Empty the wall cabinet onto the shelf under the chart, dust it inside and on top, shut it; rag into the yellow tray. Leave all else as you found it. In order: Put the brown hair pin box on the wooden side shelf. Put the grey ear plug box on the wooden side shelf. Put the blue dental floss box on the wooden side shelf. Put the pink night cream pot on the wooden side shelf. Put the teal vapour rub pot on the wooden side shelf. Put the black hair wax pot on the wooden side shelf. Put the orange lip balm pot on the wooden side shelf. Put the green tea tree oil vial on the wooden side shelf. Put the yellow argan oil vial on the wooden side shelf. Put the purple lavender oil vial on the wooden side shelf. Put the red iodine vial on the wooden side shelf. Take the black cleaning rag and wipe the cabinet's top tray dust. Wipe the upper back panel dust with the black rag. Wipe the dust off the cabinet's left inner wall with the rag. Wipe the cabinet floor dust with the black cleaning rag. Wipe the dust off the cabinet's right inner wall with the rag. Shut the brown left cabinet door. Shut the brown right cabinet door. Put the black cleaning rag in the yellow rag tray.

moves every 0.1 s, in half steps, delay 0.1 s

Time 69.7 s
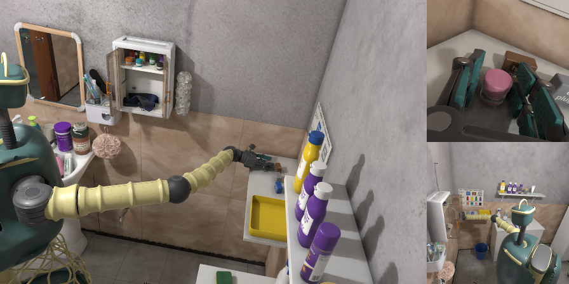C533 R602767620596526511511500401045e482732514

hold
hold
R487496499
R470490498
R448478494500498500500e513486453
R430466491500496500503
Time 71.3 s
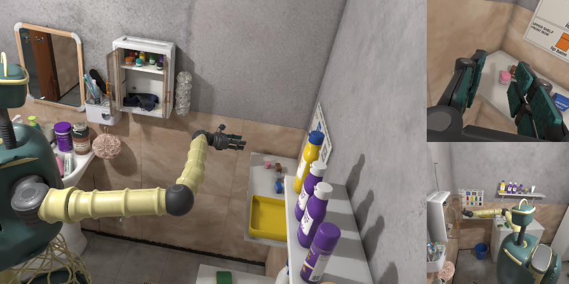C533 R554733615589526538540499408041e486710474

R405444490500478500500
R402442490500478500500
R400442489500480500500
R404442492501480502500
R404442492498478501500
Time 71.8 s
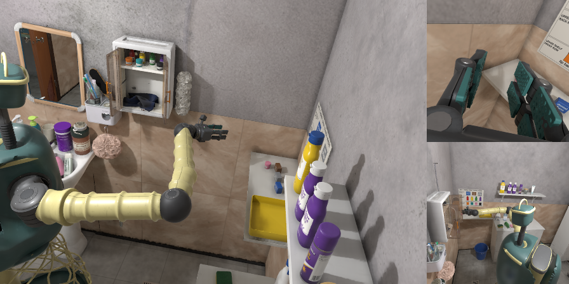C533 R527718612580525555556500417041e484703461

R402442490498478501500
R402442490500480500500
R402442490500480500500e489476472
R404442492500478500500
R402442490500478500500
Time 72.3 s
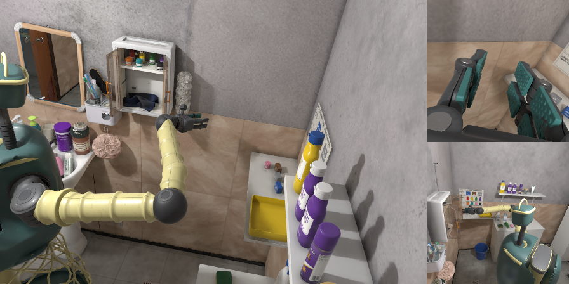C533 R501703610568526569571500430041e481695452

R402442490498480501500
R401442491498480501500
R401442491500478500500
R402444490501478502500e486474485
R404444489500480500500e486474490
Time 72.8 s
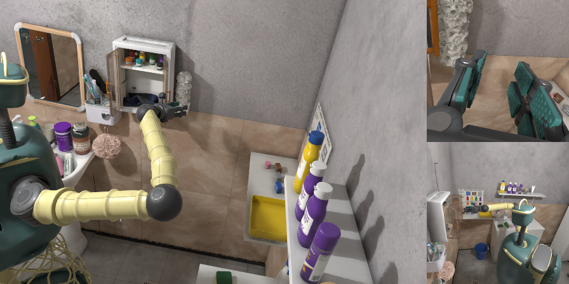C533 R474687607553526580583499445041e476686446

R402442490500478500500
R401442491500478500500
R401442491500478500500
R402442490500480500500
R402444490498480501500e485466503
